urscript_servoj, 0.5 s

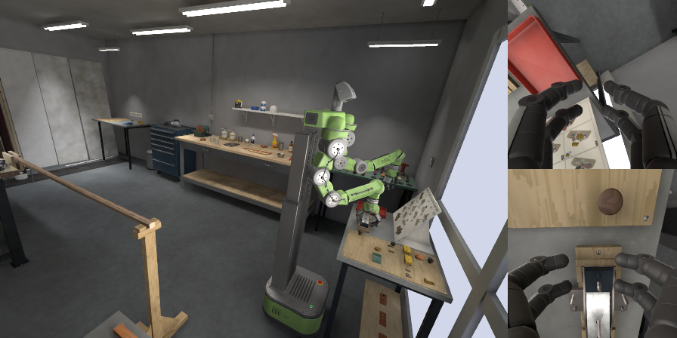R joints -41 -19 43 84 125 140 -13, 345 25 45, 1 -3 -100, -100 0 -1, 51, tips 18 -34 133, 18 33 132, -18 34 133, -18 -34 133. L joints 38 -3 71 45 117 151 -43, 441 476 175, 0 0 -100, 54 84 -1, 26, tips 18 21 146, 18 -21 147, -18 -21 147, -18 21 147. Torso joints 835. Base. Camera 278 -1433 766, -44 84 -32, 87 49 8
servoj([-0.7157, -0.3297, 0.7424, 1.4730, 2.1778, 2.4371, -0.2328]) # right
rq_move(152) # right
set_thumb([0.018, -0.034, 0.133]) # right
set_index([0.018, 0.033, 0.132]) # right
set_middle([-0.018, 0.034, 0.133]) # right
set_ring([-0.018, -0.034, 0.133]) # right
servoj([0.6570, -0.0527, 1.2443, 0.7939, 2.0489, 2.6357, -0.7558]) # left
rq_move(203) # left
set_thumb([0.018, 0.021, 0.146]) # left
set_index([0.018, -0.021, 0.147]) # left
set_middle([-0.018, -0.021, 0.147]) # left
set_ring([-0.018, 0.021, 0.147]) # left
set_torso([0.835])
set_base([0.000, 0.000, 0.0000])

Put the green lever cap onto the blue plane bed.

servoj([-0.4115, -0.4614, 0.8508, 1.4720, 2.0796, 2.4482, -0.5727]) # right
set_index([0.018, 0.033, 0.133]) # right
servoj([0.6576, -0.0511, 1.2423, 0.7938, 2.0499, 2.6345, -0.7553]) # left
set_base([0.000, 0.000, -0.0001])
